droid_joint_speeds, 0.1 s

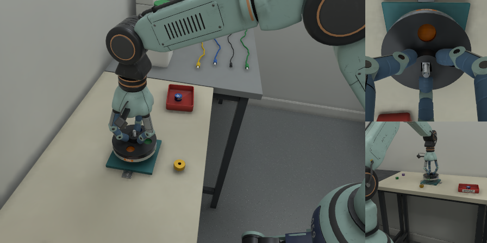R joints 6 28 78 1 62 22, 552 -60 73, 1 0 -100, 88 -48 1, 26, tips 0 -20 146, 18 11 145, -19 10 146. Torso joints 157. Camera 392 411 547, 7 -76 -65, -98 -16 8

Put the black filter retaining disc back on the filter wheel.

[0.00, 0.02, -0.01, 0.00, -0.01, 0.00, 0.92, 0.000, 0.000, 0.000, 0.000, 0.000, 0.000, 0.000, 0.000, 0.000, 0.000]
